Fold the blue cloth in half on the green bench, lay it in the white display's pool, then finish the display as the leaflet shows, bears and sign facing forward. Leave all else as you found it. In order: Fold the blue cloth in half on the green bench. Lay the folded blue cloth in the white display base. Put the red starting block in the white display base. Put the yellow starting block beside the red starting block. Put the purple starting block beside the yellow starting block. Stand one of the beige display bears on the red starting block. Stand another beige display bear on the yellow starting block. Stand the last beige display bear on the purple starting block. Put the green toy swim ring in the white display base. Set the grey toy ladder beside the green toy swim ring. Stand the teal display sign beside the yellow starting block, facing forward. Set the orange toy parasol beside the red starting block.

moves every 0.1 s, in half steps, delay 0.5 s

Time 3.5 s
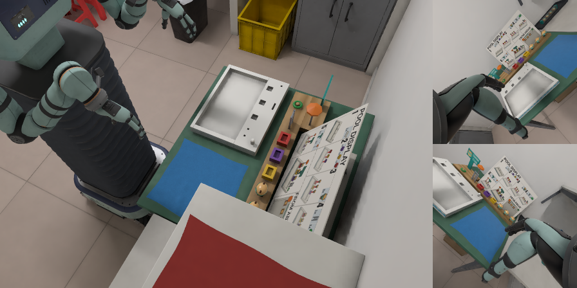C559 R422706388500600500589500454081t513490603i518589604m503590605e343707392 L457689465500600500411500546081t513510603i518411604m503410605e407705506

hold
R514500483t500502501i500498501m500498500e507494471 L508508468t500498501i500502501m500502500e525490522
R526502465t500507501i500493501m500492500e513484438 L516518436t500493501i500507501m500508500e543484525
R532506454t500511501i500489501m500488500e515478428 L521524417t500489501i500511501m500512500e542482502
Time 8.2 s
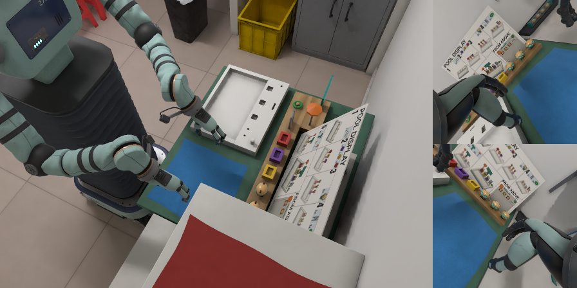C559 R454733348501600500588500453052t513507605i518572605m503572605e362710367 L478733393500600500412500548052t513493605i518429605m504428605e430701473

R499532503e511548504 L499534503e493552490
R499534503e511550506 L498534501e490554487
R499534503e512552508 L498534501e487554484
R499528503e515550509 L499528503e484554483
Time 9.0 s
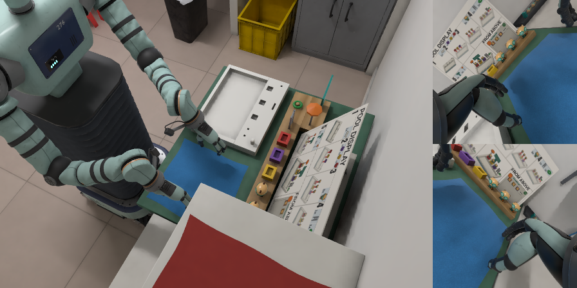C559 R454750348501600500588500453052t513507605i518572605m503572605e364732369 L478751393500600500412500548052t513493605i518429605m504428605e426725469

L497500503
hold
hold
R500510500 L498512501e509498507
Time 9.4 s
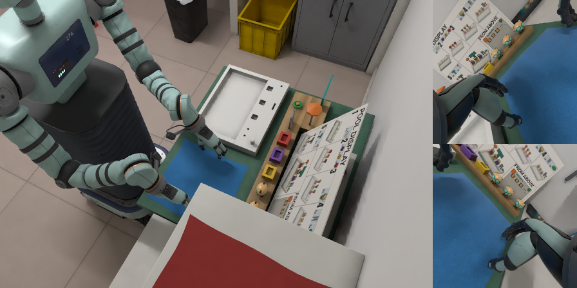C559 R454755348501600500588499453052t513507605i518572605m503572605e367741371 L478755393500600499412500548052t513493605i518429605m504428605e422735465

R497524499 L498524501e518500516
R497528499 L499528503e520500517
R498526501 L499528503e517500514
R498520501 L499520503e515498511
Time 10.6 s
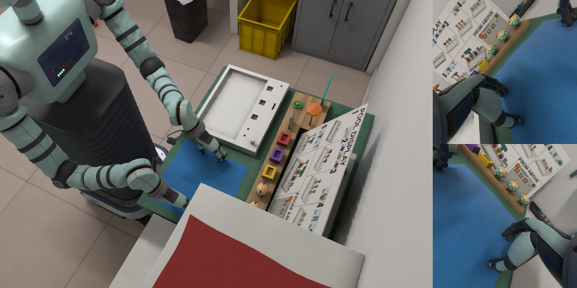C559 R453762348501600500588499452052t513507604i518572605m503572605e364742371 L477762392501600500412501548052t513493605i518429605m504428605e426735470

Rt500505500i500495500 L501506502i500505500
Ri500495500m500495500 Li500505500m500505500
Ri500495500m500495500 Lt500499500i500505500m500505500
Rt501501500i500495500 Li500505500
Ri500495500m500495500 Lt500499500i500506500m500505500
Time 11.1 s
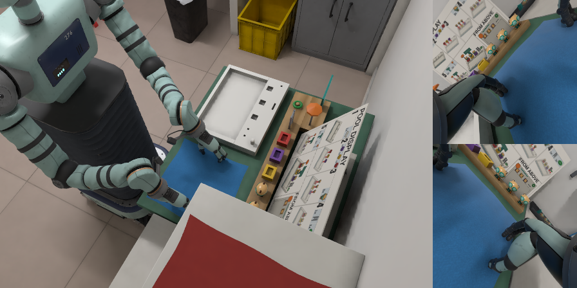C559 R453762348501600499588499452051t512507604i518570605m503572605e364742371 L477762392501600499412501548051t513493605i518430605m504428605e426734470

Ri500495500m500495500 Lt500499500
Rt501501500i500494500m500495500 Li500506500m500505500
Rm500495500 Li500502499m500505500
Ri500498500m500495500 Lm500505500
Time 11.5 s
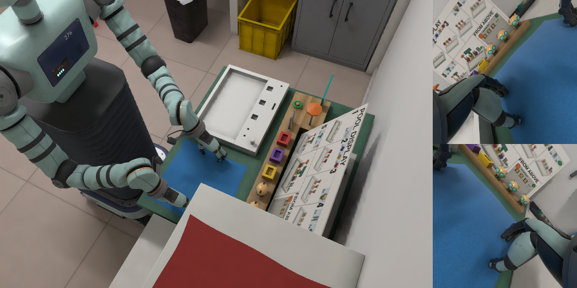C559 R453762348501600499588499452047t512508604i518565605m503569605e364742371 L478762392501600499412501548049t513493605i518434606m504430605e427734471

Rt500501500m500495500 Lm500505500
Rm500495500 Lt500496500i500502500m500501500
Rm500495500 Lt500492500i500504500m500503500
Lt500488499i500506499m500504499
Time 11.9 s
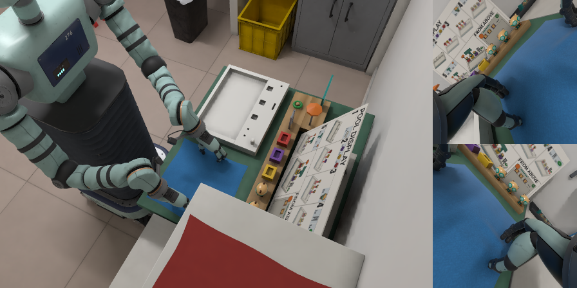C559 R454762348501600499588499452045t512507604i518563606m503566605e364742371 L478762392501600499412502548048t513495604i518435606m504433605e427734471

Rt500505500i500495499m500498499
Rt501510500i500493499m500496499 Lt500489499i500504499m500506499
Rt501512499i500491498 Lt500489500i500503500
Rt501512499m500496499 Li500503500m500505500
Rt501512499i500494499m500497499 Lt500489500m500504500
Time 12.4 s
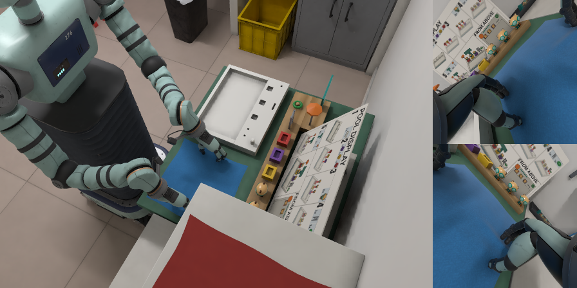C559 R454762348501600499588498452043t512507604i518563606m503562606e364742371 L478762392501600499412502548046t513494604i518438605m504433605e427734471

Rm500497499 Li500503500m500504500
Rt501511499i500497500m500497500 Lt501489499
Lt501488499i500503500m500503500
Rt501511499i500497500m500497500 Lm500503500
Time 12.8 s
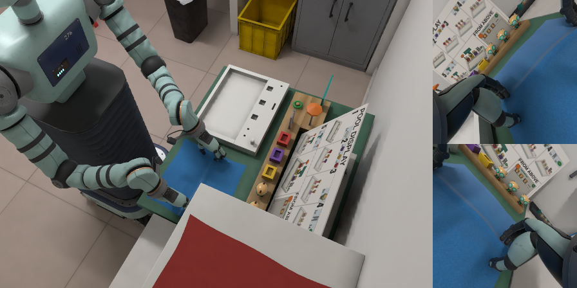C559 R453762348501600499588499452036t513510604i518558605m503559605e364742371 L477762393501600500412501548038t513490604i518444604m504436605e427734471

Lt501487499i500502500m500503500
Rt501511499i500497500m500497500
Ri500497499 Lt501487498i500502499m500503499
Rt501511498m500498500 Lt501486498
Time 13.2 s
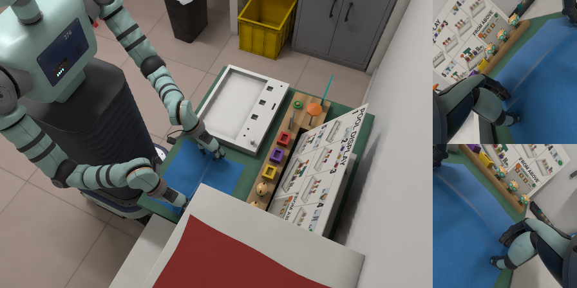C559 R453762348500600499588499452028t513513604i518552604m503556604e364742371 L477762393500600500412500548033t513489605i518447604m504440605e427734470

Rt501511498i500497499m500497500 Li500502500m500503500
Rt501510498
hold
Rt500508499i500499500m500498500 Lt501487499i500501500m500502500
Ri500499500 Li500502500
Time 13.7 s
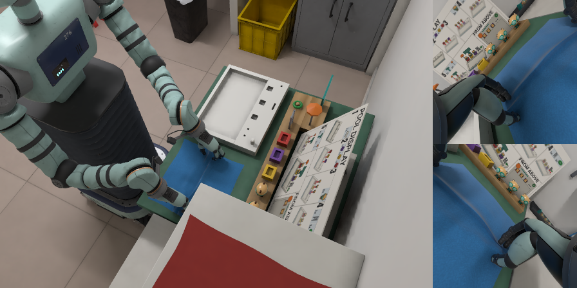C559 R453762348500600499588499452021t513517604i518548604m503552604e364742371 L477762393500600500412500548028t513488605i518450604m504443604e427734470

Rt500507499i500498500 Lt501487499
Rt500507499i500497500m500498500 Lt501486498i500502500m500502500
Rm500497500 Lm500503500e509498507
Rt501505499 Li500502499
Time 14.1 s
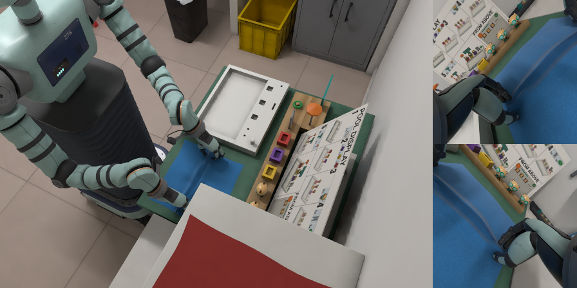C559 R453762348500600499588499452013t513522603i518546603m503549604e364742371 L477762393500600500412500548025t513486604i518452604m504445604e427734470

Ri499497499m500497499 L503504501t501486497e515496509
Rt500504499m501497499 Lt501486498e517496510
Lt501488498i500501500m500501499
Ri500497500 Le512496508
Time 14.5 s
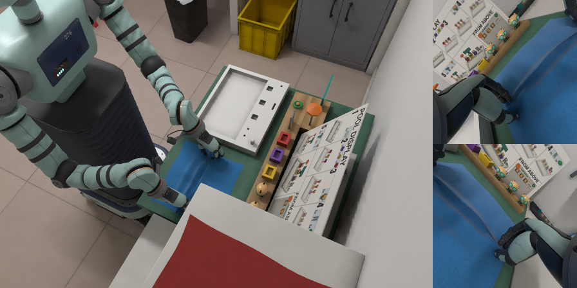C559 R453762348501600499588499452007t513527603i518544604m503548604e364742371 L477762393500600500412500548022t513485605i518454604m504447605e427734470

R498500501m500498500 Lt501491498i500502500m500501499
Rt500504499 Lm500502500
Ri500496499 Le508496503
Rt500505499m500498500 Lt500492499
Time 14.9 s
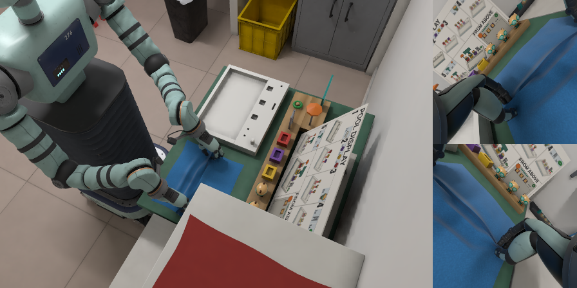C559 R454762348501600499588499452003t513529603i517543603m504546604e364742371 L477762392500600500412500548014t513479604i518455603m504449604e430733472

Li500501500m500501500
Rt501506499i500496499 Lt501492499m500501500
Rm500498500 Li500501500
Rt500507498i500495498 Lt501492498i500502500m500502500
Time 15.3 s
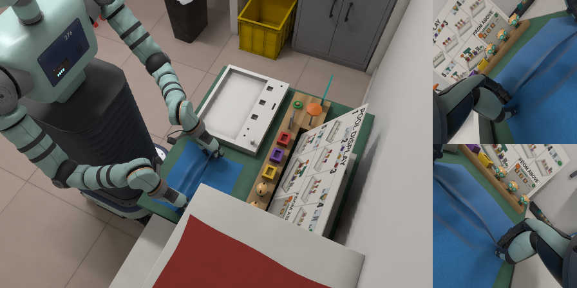C559 R454762348501600499588499452002t513529603i517543604m504544604e364742371 L477762393500600500412500548010t513477604i518457603m504451604e432732473

Rt500507498m500497499 L503502501t501491498e510496502
Ri499494498 Le511496504
Li500502500m500501500
Lm500501500
Lt500493498
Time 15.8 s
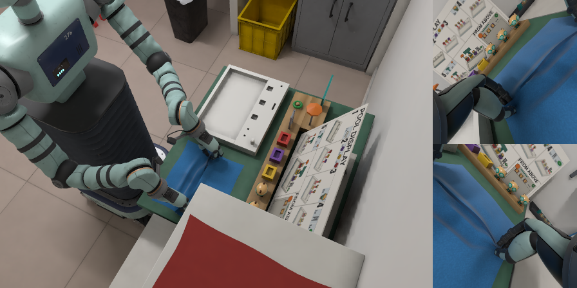C559 R454762348501600499588499452002t514529604i518543605m504543605e364742371 L477762393500600500412500548008t513475604i518458603m504452604e432732473

Rt500508498 Lt500492498i499502499m500501500
Lm500501500
hold
Lm500502500
Rm500498499 Li500503499
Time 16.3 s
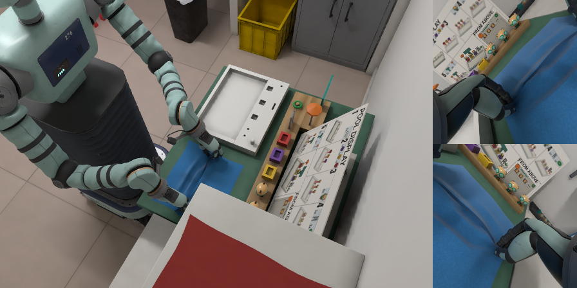C559 R454762348501600499588499452001t513529604i517542605m504542604e364742371 L477762393500600500412501548004t513473604i518460604m504454604e434732474

hold
R496502502 L499500503
R496496502 L499494503t501492498e507494501
R498486501 L501484502e516488502
R503468501 L502466499i500504499e523480499
R503456501 L502456499e529474496
R502456499 L503456501m500501499e530472498
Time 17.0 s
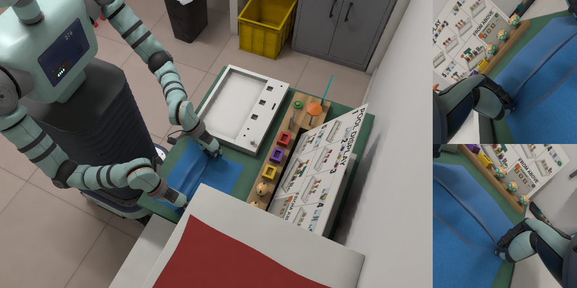C559 R454762348501600499588499452000t513529604i517542605m504542604e364742371 L478762392501600499412501548002t513472604i517459604m504455604e434731474

R504464498i500494498e515486485 L504464500i499505498e527474497
R502476499e511490485 L502476499e521478498
R501484502e508494492 L500486500m500501500e514484498
Rt501508498
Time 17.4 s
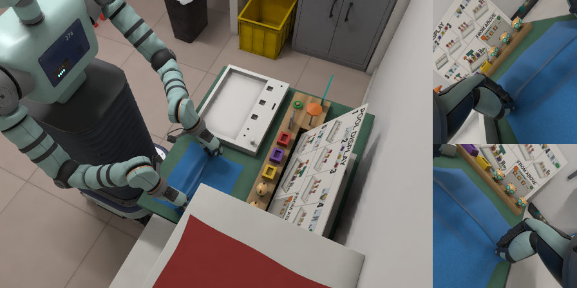C559 R454759348501600499588499452000t513530604i517542605m504542604e365742371 L478759392501600500412501548001t513471603i517459604m504456604e437729474

Rm500498499 Lt501493498
hold
Rm500497500
R504490498 L502490499e509488496
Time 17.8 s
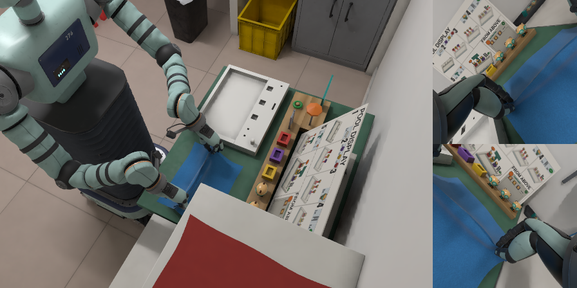C559 R455751347501600499588499452000t513530604i518541605m504542604e368739369 L479752392501600500412501548000t513470603i517459605m504456604e442725475

R514470492m500497499 L515468494e525466492
R525448487i498494498 L527448486e529452481
R534436483 L534436483e523450473
R537430480 L536428482e519448468
R537426480t501510497i500493497m500497499 L535428481
